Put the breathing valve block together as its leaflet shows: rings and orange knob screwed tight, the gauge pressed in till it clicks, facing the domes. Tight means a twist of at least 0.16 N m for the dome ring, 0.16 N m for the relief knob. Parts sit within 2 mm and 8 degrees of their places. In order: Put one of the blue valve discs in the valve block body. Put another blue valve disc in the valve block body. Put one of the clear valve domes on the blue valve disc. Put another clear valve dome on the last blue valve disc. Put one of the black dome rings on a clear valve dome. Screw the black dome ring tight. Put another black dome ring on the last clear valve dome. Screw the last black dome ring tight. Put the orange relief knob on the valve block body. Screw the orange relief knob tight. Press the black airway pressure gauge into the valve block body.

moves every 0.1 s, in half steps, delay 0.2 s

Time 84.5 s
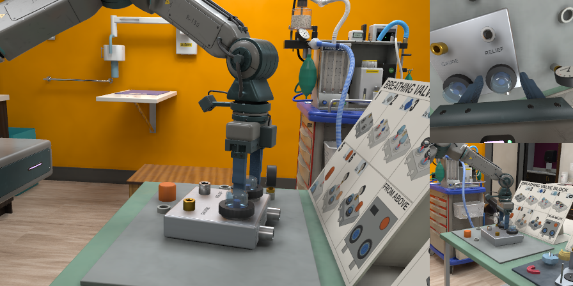C511 R516559428500600500541500591070e448461468

R501492501500406500500
R501500499500392500500e497484473
R501500499500390500500
R500498500500388500500
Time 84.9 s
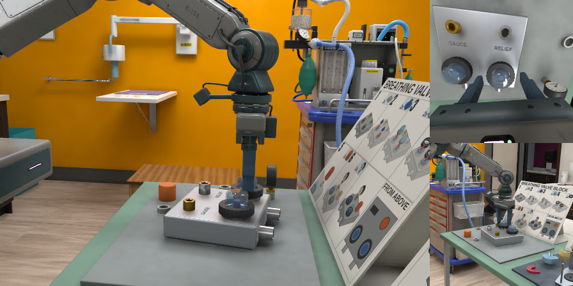C511 R516556428500600500497500600070e446457464

R500498500500388500500
R499500499500390500500
R500500500500390500500
R500498500500390500500
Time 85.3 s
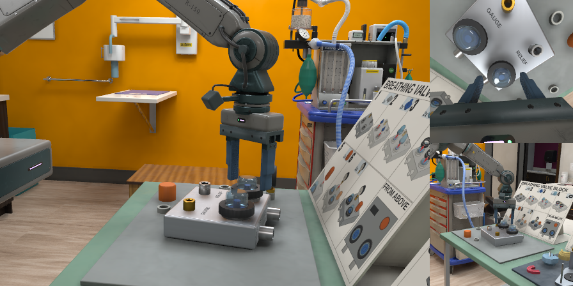C511 R516555428500600500426500567070e445453458

R500500500500392500500
R500500500500410500500
R500500500500432500500
R500500500500462500500
